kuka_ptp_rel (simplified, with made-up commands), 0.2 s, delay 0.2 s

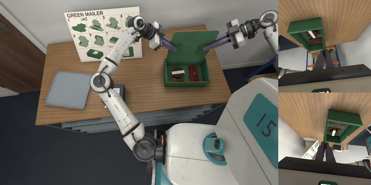R joints 100 23 -83 51 -44 83 -65, 581 -29 179, -8 76 -64, -99 -11 0, 9. L joints 106 44 -93 71 -39 74 -59, 565 131 179, 7 -76 -64, 100 10 0, 8. Torso joints 195. Base. Camera 46 234 819, 35 9 -93, 11 -99 -5

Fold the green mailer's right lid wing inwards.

R: GRIP(4.4)
L: PTP_REL {A1 -0.09, A2 -0.08, A3 0.03, A4 -0.23, A5 0.11, A6 0.16, A7 -0.11}
L: GRIP(30.3)
